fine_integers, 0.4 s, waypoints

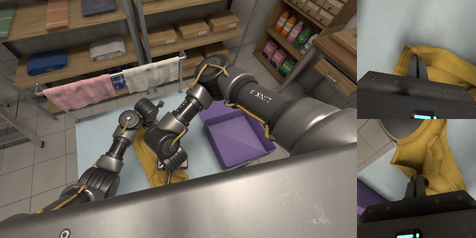R 286 -25 90, 10 1 -99, 14 99 2, 3. L 514 41 47, 15 2 -99, -88 -46 -14, 3. Base. Head -12 60. Camera 116 -14 788, 49 -10 -87, -21 -98 0
28573,-2450,9038,2227,30341,221,348,51424,4105,4729,-26007,15770,-1714,345,0,0,0,-2093,10468

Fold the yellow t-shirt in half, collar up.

27897,545,7454,1989,30442,220,109,51670,4349,3958,-24863,17303,-1827,60,2,0,-1,-2115,10458
